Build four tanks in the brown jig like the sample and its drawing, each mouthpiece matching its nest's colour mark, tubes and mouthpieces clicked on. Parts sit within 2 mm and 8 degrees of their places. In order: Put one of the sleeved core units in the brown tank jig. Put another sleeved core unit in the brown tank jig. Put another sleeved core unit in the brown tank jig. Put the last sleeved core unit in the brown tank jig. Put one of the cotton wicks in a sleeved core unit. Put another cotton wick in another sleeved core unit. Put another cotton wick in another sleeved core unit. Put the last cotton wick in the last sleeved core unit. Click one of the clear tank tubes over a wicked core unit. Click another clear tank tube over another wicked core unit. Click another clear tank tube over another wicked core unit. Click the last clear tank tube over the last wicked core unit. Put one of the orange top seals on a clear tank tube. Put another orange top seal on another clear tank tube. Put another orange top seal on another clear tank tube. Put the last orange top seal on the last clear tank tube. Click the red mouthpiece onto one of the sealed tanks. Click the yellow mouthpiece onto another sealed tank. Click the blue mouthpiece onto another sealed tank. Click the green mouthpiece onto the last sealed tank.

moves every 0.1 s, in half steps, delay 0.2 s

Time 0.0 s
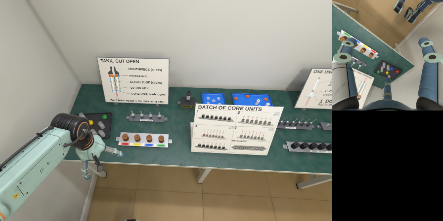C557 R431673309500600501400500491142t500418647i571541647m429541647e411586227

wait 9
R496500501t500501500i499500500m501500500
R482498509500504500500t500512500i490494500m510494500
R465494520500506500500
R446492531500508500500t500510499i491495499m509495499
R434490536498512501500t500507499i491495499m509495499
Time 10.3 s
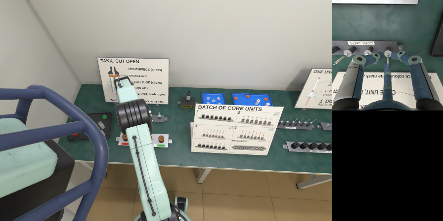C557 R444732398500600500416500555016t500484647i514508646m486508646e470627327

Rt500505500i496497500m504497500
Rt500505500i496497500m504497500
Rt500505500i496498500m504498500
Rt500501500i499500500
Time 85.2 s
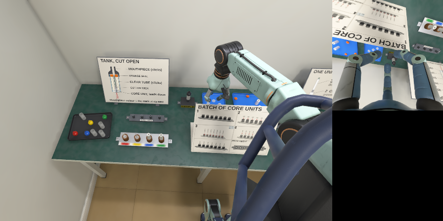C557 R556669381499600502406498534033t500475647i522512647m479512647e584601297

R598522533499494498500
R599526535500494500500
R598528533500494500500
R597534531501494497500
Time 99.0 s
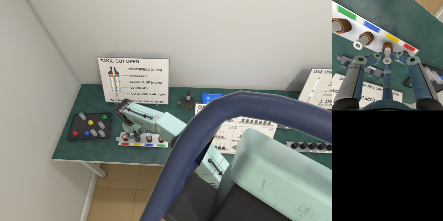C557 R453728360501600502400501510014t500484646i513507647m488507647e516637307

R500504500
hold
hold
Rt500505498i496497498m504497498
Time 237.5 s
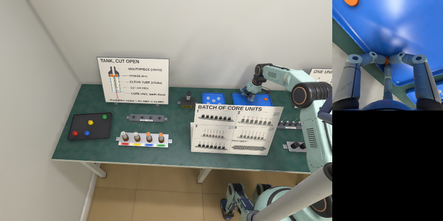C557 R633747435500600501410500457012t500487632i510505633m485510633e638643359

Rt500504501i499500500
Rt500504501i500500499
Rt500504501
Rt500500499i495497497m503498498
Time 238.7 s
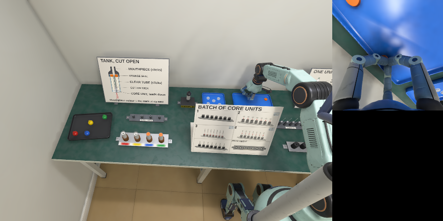C557 R633745435500600500410500457000t500493632i504504633m490506630e638641358

R500448500m502498501
R500428500m504498500
R501422502m504497500
R500452500m504497500
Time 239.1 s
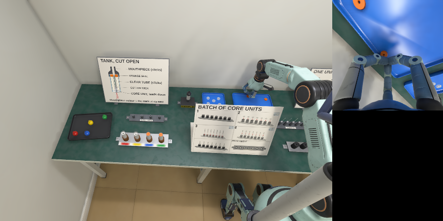C557 R633735435500600500410500457000t500494634i506505635m491505632e638636356

Ri497497497m501499499
Rt500504497i494495495m503498497
hold
R504502499500502500500t500498501i501499500m498501501
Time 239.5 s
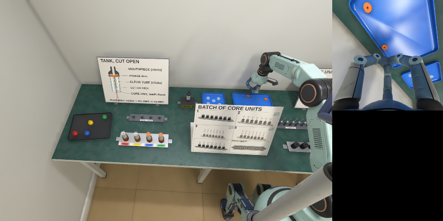C557 R633727435500600500410500457000t500494634i506505635m492504634e638633354

R507508495500504500500t500480510i517509509m484509510
R509512495500504500500t500470512i531517512m473515512
R509512495500504500500t500468509i530517509m473516510
R509512496500506500500i519511504
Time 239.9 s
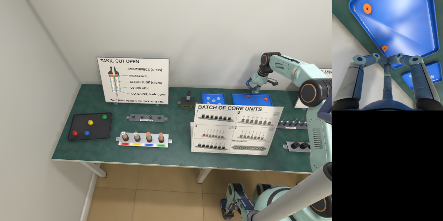C557 R634728435500600500409500459019t500482640i514509640m484509639e638633354

R509512496500506500500i508504501
R509512495500506500500
R509512495t500498500
R507512495500504500500
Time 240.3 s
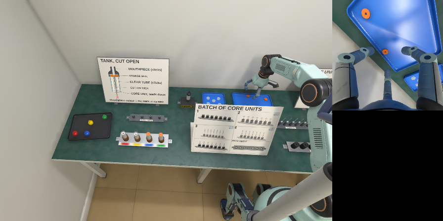C557 R636731434500600500407500463072t500457646i538522647m462522646e639633354

R507514495500506500500
R507514497500506500500
R507514497500504500500
R504514499500504500500
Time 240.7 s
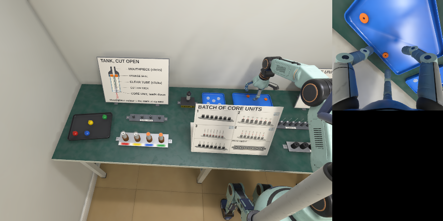C557 R638734433500600500406500466073t500455647i539522647m461522646e640633355

R502516499500506500500
R502514499
R501514497
R500510500
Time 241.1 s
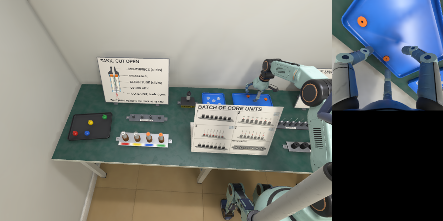C557 R639737432500600500405500470073t500455647i539522647m461522646e641635355

R498506501
hold
hold
R500500500
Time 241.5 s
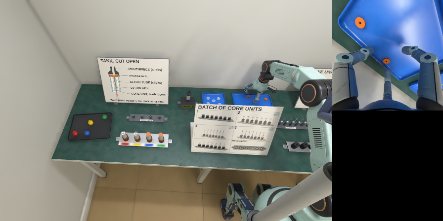C557 R639739432500600500405500470073t500455647i539522647m461522646e640635356

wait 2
R500504500
R500506500
R500512500
R500516500
R500516500
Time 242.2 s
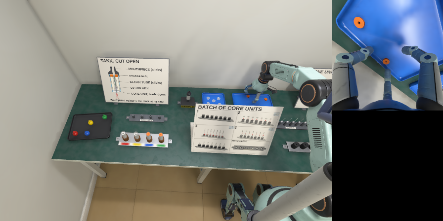C557 R639740432500600500405500470073t500455647i539522647m461522646e640636356

R500516500
R500512500
R500508500
R503506501m499500501
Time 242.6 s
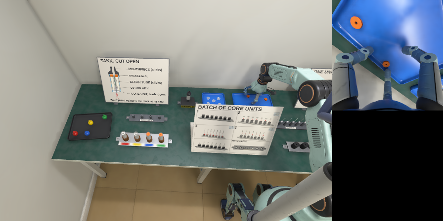C557 R639743432500600500405500470073t500455647i539522647m462523646e640638357

R508504499m498499501
R514500497
R518500495m497498500
R518500497
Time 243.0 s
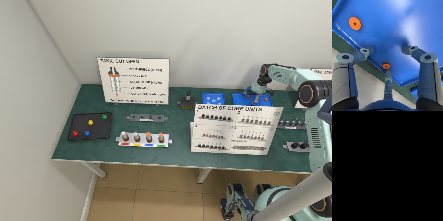C557 R640744432500600500405500469073t500455647i539522647m462524647e641638357

R518502497
R519502495m498499500
R518500495
R512500498
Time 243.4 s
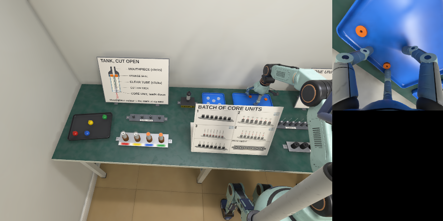C557 R644744431500600500405500470074t500455647i539522647m461523647e643637356

R508500499m501500500
R502494499
R498488501
R498482501
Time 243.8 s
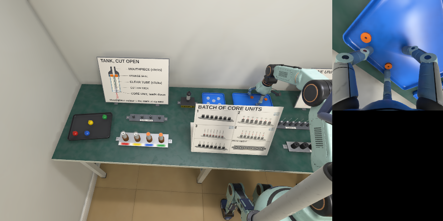C557 R646744431500600500405500470074t500455647i539522647m460522647e644636356

R498480501
hold
R500496500
hold
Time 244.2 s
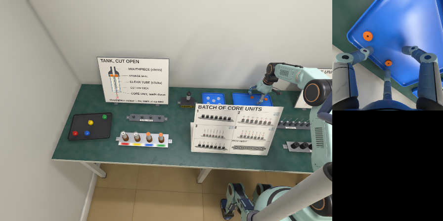C557 R646740431500600500405500470074t500455647i539522647m460522647e644635355

hold
R493500505500494500500t500505495i495497493m506498494
R485500510500490500500t500510491i489494486m511495487
R481498512500488500500t500512487i490494487m511494487
R483498511500488500500t500511491i491495493m509494492
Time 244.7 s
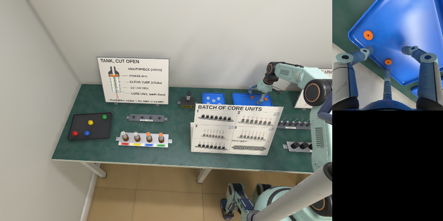C557 R645740431500600500406500467065t500459644i535520643m465520643e643636356

R485502510500488500500t500507495i491495498m509494497
R486508509500490500500i495497499m505497499
R491510505500494500500t500503500i495497500m505498500
R496510501t500505500i497498500m504498500
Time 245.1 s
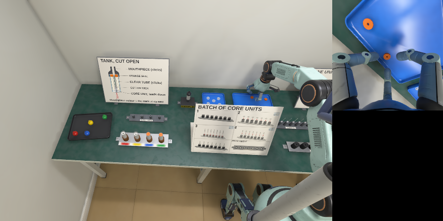C557 R641740434500600500409500459037t500472633i523513633m477513633e641638357

R500508500t500501500i497498500
Rt500500499i495497498m505497498
R500502500t500503500i499500500m501500500
Rt500502499i498499499m502499499
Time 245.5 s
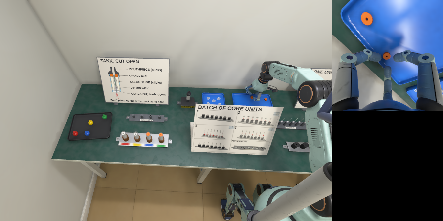C557 R640742434500600500410500457029t500475633i519511633m482511632e641639357

Rt500503500i502501501m498501501
hold
hold
R500504500
R500508500
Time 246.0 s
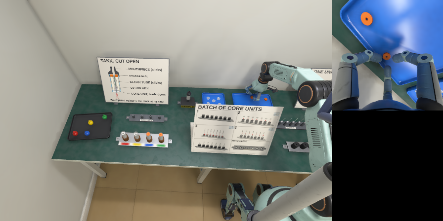C557 R640742434500600500410500457026t500478632i518511633m482510632e641639357

R502514499
R501518497
R499516498
R498512501
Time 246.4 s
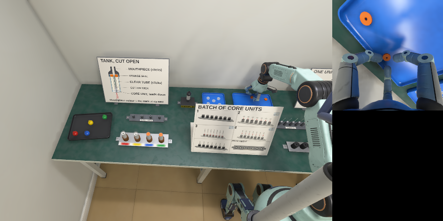C557 R640745434500600500410500457027t500479632i519511633m482511633e641640358

R501510502
hold
R500502500
hold
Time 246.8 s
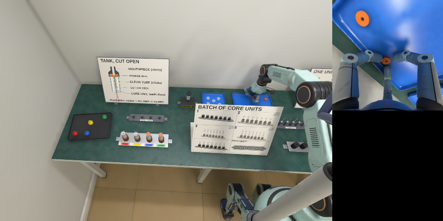C557 R640747434500600500410500457027t500479632i519511633m482511633e641642359

hold
Rt500505501i495497500m504497500
Rt500505500
Rt500505500i495497500m504497500
Rt500504500i495497500m505497500
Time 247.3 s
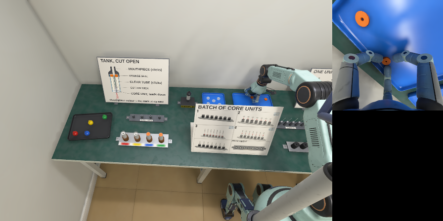C557 R640747434500600500410500457020t500483633i515509633m484509633e641642359

Rt500499500i495497500m500500499
Ri495497499m500500499
Ri495497499
Rt500503499i498499498m504498499
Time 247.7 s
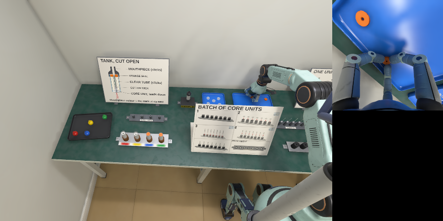C557 R640747434500600500410500457015t500483633i510506633m485509633e641642359

Rt500504498i498499498m505497498
R500496500
R500488500
R500484500
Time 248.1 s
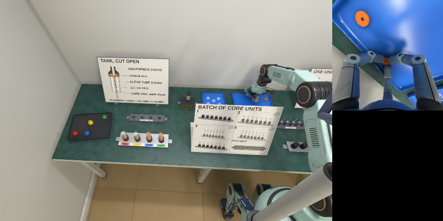C557 R640747434500600500410500457014t500483633i509505632m485509633e641641358

R500482500
R500478500m504496497
R500468500
R500448500
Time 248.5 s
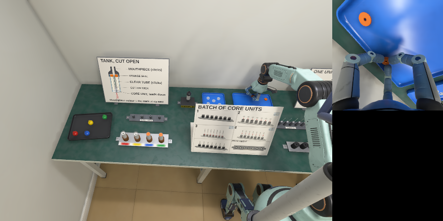C557 R640743434500600500410500457014t500483633i510505632m485509633e641639357

R501430502
R500418500
R500418500
R500432500
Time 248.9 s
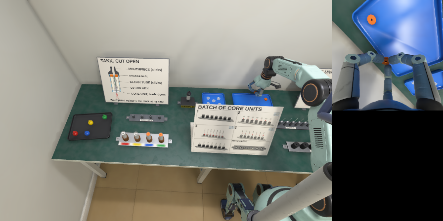C557 R640729434500600500410500457014t500483633i510505632m485509633e641632354

R500452500
R500478500
hold
R500500500
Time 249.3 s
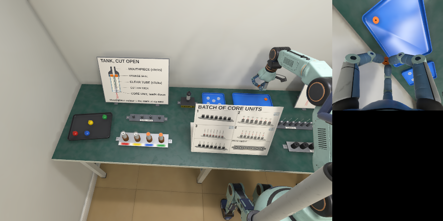C557 R640718434500600500410500457014t500483633i510505632m485509633e641628351

hold
Ri498500499m504495496 B499500500
B491500500
B476501500
B461502500
B451502500
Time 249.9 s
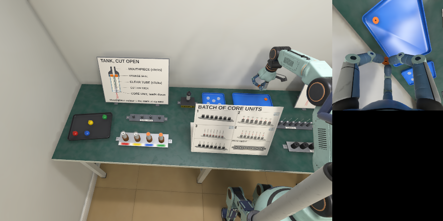C557 R640718432500600500410500457014t500483633i509505632m485509633e641628347

B449501500
B455501500
B468501500
B484501500
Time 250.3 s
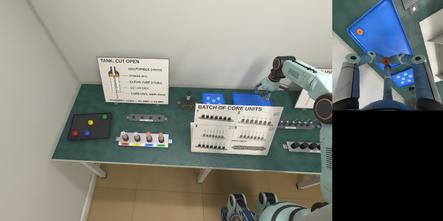C557 R639717410500600500410500457014t500483633i509505632m485509633e640628326

B497502500
B502505500
B502510500
B501514500
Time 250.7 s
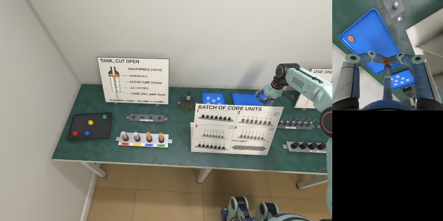C557 R638718404500600500410500457014t500483633i509505632m485509633e638628322

B500519500
B499523500
B499527500
B500530500
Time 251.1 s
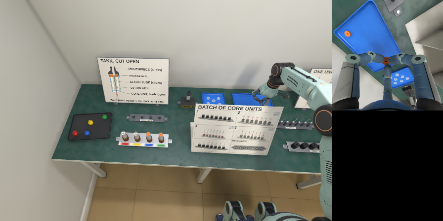C557 R631718405500600500410500457014t500483633i509505632m485509633e630628322

B500532500
B500534500
B501536500
B501537500
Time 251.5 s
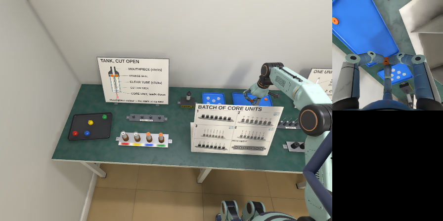C557 R617718406500600500410500457014t500483633i509505632m485509633e616628323

B500537500
B500536500
B500536500
B501534500
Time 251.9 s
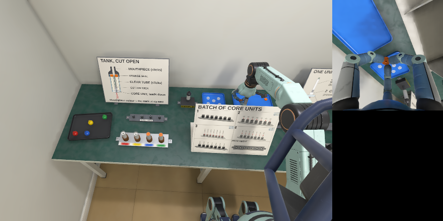C557 R601718406500600500410500457014t500483633i509505632m485509633e600628324

B501532500
B500530499
B500526499
B500523500
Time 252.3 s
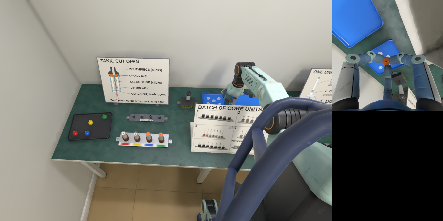C557 R586718407500600500410500457014t500483633i509505632m485509633e586628324

B500519500
B500515500
B500510500
B500506500
